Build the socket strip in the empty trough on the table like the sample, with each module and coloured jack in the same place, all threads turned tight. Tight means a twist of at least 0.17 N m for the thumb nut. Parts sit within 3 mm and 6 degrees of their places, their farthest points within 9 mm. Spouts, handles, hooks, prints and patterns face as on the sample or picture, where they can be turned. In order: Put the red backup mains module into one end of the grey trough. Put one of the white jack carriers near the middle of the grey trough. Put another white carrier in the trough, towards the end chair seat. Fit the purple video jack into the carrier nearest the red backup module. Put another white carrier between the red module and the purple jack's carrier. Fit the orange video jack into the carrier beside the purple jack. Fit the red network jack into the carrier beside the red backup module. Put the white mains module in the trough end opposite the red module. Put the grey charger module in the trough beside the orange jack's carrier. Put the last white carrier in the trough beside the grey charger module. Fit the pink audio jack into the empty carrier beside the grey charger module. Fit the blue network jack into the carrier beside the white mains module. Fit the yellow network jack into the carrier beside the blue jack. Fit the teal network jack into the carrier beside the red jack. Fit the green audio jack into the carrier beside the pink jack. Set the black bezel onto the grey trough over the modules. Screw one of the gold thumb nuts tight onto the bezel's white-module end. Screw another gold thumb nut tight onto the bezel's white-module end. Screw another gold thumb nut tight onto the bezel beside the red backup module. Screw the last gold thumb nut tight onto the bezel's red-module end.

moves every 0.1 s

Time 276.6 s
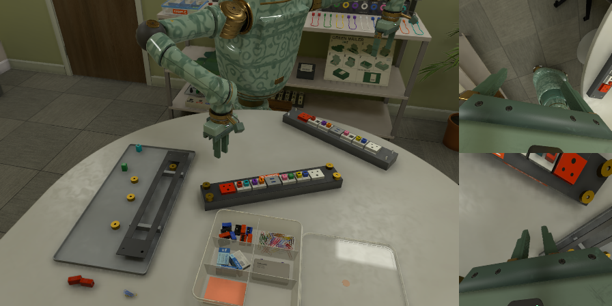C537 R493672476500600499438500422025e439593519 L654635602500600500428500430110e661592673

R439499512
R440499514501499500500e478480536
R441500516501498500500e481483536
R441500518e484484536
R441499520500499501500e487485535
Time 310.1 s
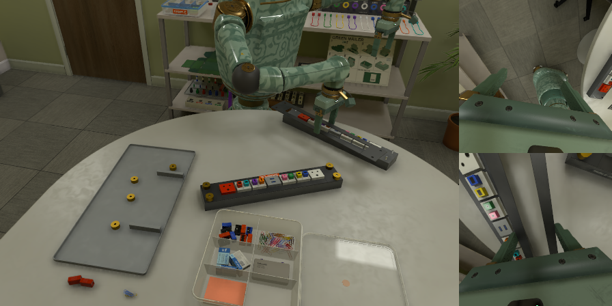C537 R586670514499600500427500432075e515617498 L654635602500600500428500430110e661592673

R541506529500495499500
R531514523500497499500
R517517513
R505515505
R500509500500500499500
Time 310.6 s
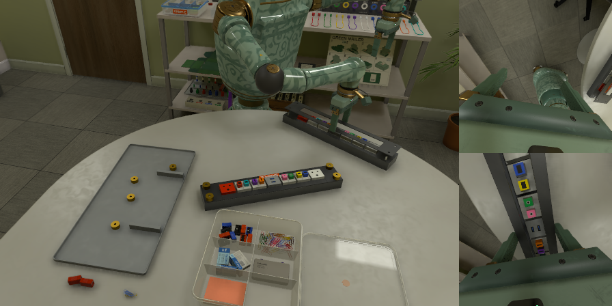C537 R600676524500600500430500428075e530620504 L654635602500600500428500430110e661592673

hold
hold
R499499500
hold
hold
hold
R499499500
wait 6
R500500501
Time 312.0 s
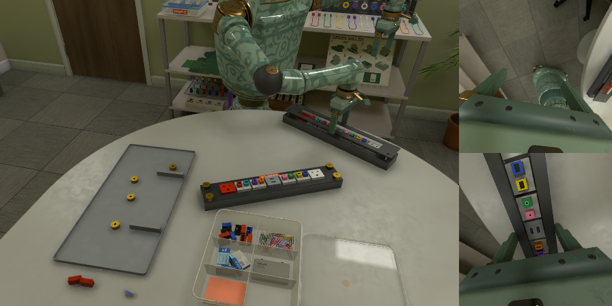C537 R599677524500600500430500428075e529621504 L654635602500600500428500430110e661592673

R500503501
R499505501
R499505501
R499504501
R500504501
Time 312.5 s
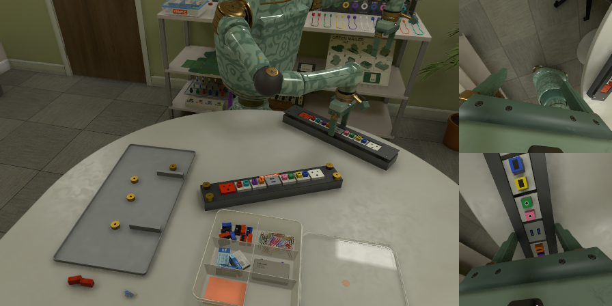C537 R599680524500600500430500428075e529623505 L654635602500600500428500430110e661592673

R500505501
R499505500
R499505500
R500504500
R500503501
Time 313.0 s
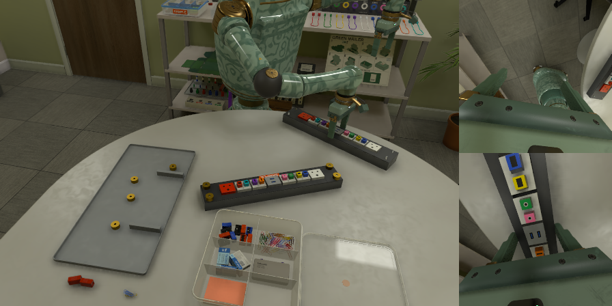C537 R599682524500600500430500429075e529624505 L654635602500600500428500430110e661592673

R499499500
hold
R500499500
hold
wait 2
R500499501500500500510
